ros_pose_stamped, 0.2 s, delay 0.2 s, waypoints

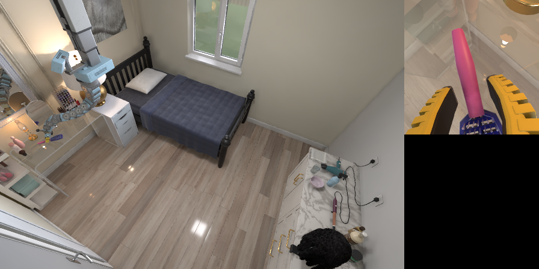R 593 -491 20, 38 -30 -88, -53 -84 5, 43. Base. Camera 1012 1601 1792, -59 -26 -77, -45 89 5
pose: {position: {x: 0.5927, y: -0.4912, z: 0.0203}, orientation: {x: 0.932, y: -0.263, z: 0.231, w: 0.095}}
gripper: {position: 0.0430}
base: {forward: 0.0000, left: 0.0000, turn_left: 0.000}

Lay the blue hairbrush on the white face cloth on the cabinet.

pose: {position: {x: 0.5925, y: -0.4914, z: 0.0123}, orientation: {x: 0.931, y: -0.267, z: 0.231, w: 0.095}}
gripper: {position: 0.0421}
